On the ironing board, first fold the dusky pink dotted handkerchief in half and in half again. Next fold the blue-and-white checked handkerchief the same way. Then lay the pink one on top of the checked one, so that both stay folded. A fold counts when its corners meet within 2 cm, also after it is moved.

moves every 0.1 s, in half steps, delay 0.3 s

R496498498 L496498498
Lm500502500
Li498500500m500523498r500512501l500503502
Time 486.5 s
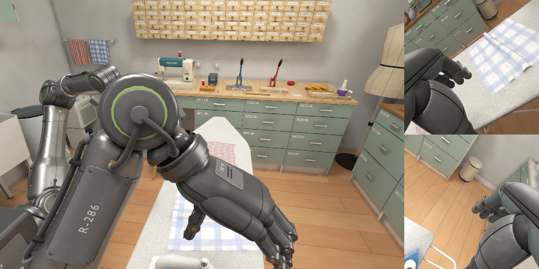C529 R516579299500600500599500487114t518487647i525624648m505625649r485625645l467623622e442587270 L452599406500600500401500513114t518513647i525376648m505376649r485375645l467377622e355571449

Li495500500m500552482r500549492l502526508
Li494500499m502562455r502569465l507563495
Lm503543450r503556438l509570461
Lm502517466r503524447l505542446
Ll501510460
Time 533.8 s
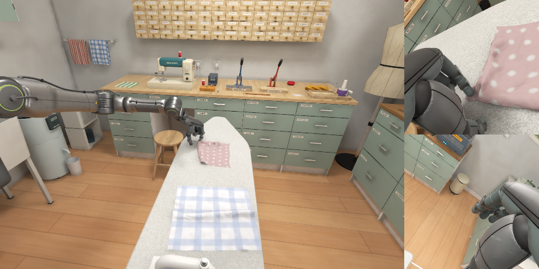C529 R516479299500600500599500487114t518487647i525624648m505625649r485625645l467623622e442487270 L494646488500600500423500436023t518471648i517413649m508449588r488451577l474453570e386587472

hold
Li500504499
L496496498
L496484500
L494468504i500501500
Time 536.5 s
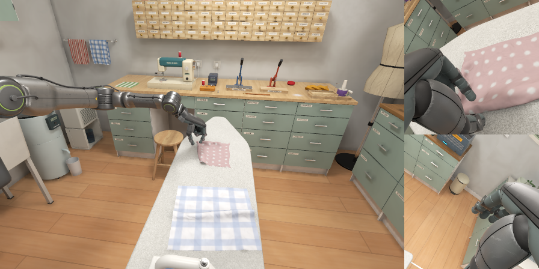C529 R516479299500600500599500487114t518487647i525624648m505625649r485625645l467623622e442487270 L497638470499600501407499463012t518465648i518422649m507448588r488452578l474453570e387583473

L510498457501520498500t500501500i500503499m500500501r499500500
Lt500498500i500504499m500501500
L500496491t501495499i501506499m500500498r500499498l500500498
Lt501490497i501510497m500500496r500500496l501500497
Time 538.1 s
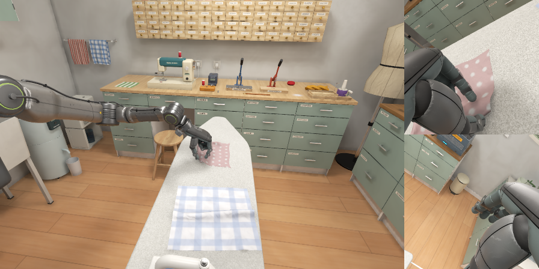C529 R516479299500600500599500487114t518487647i525624648m505625649r485625645l467623622e442487270 L503644448502600501401502484012t518465648i518424649m508448588r488452578l474453571e393600464

hold
hold
hold
L500504500t500499501i500502500
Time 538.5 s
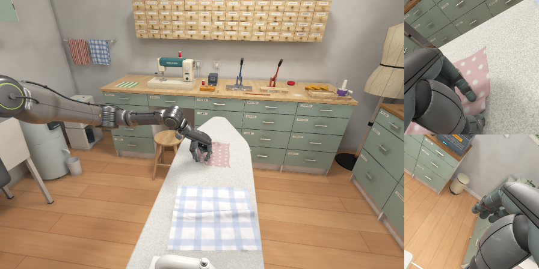C529 R516478299500600500599500487114t518487647i525624648m505625649r485625645l467623622e442487270 L503646447502600501401502484011t518465648i518424649m508448588r488452578l474453571e392602463

L502504501500500500500t500496500i500505500
L504506500t500495500
L504506500t500494500i500505500
L506506501500500500500t500493500i500505500
L507508503t501491499i501505500
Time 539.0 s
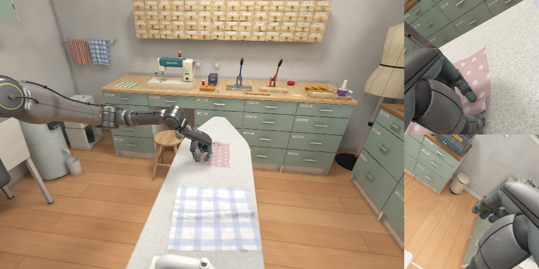C529 R516479299500600500599500487114t518487647i525624648m505625649r485625645l467623622e442487270 L503646447502600501401502484011t518465648i518425649m508448588r488452578l474453571e393602463

L507508503t501490499i501506500
L507508503t501490499i501506500
L506508501t500490499i500506500
L506508501t500490499i500506499
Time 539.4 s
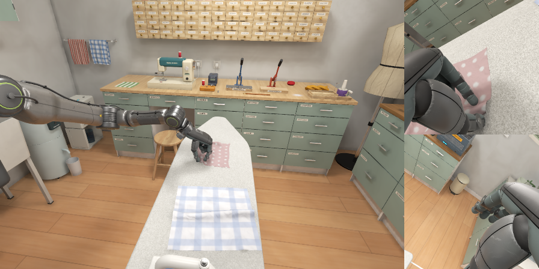C529 R515479299500600500599500487114t518487647i525624648m505625649r485625645l467623622e442487270 L504646447501600501401501484006t517464649i519432650m508448588r488452578l474453571e394602462

Lt500490498i501506498
Lt501489499
L499504502
L499498502t501493498i500500501
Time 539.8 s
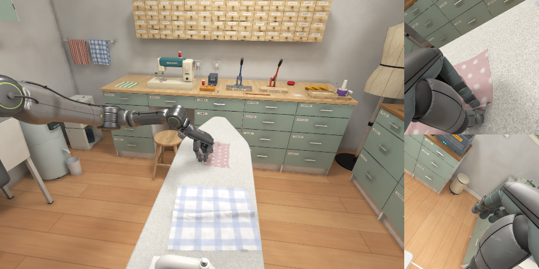C529 R516479299500600500599500487114t518487647i525624648m505625649r485625645l467623622e442487270 L505646447501600501401501484000t517459650i520439650m507448588r488452578l474453571e395603462

L503486503t501488496i501507498m500500499r500500499
L507470503t502484494i502513496m500500496r500500496l501500497
L511454500t502481493i503516494
L512444499m500500496r500500496l501499497
